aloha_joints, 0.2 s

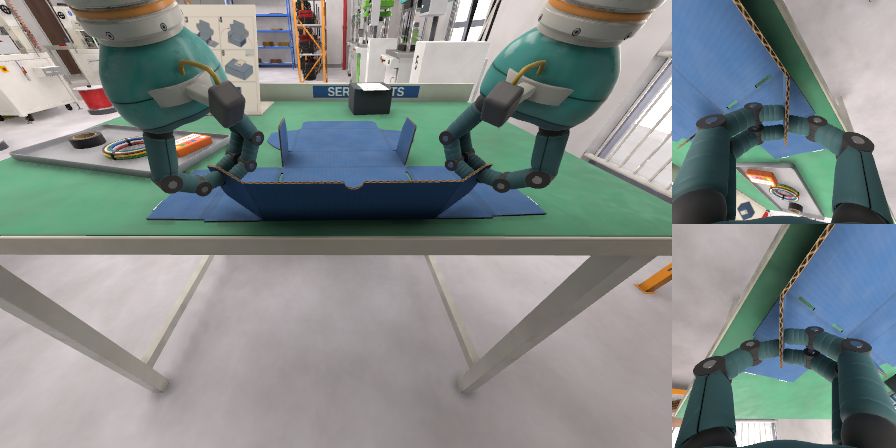R joints 72 62 -62 123 63 -85 35, 450 -175 57, 28 1 -96, 72 65 22, 0, tips 0 -10 128, 12 7 131, -12 5 130. L joints 82 58 -72 123 64 -83 47, 441 136 58, 29 0 -96, -76 61 -23, 0, tips 0 10 129, 12 -6 130, -12 -6 130. Torso joints 460. Base. Head 0 40. Camera 192 0 196, 77 0 -64, 0 -100 0
[1.435, 1.014, -1.261, 2.153, 1.114, -1.447, 0.823, 0.00, 0.000, 0.010, 0.129, 0.012, -0.006, 0.130, -0.012, -0.006, 0.130, 1.262, 1.087, -1.074, 2.146, 1.104, -1.481, 0.607, 0.00, 0.000, -0.010, 0.128, 0.012, 0.007, 0.131, -0.012, 0.005, 0.130, 0.460, 0.000, 0.000, 0.000, 0.002, 0.697]

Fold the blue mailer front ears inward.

[1.467, 0.995, -1.281, 2.129, 1.129, -1.444, 0.662, 0.00, 0.000, 0.004, 0.125, 0.012, -0.001, 0.127, -0.012, -0.001, 0.127, 1.291, 1.074, -1.096, 2.128, 1.116, -1.474, 0.450, 0.00, 0.000, -0.004, 0.125, 0.012, 0.000, 0.127, -0.012, 0.001, 0.127, 0.460, 0.000, 0.000, 0.000, 0.004, 0.697]
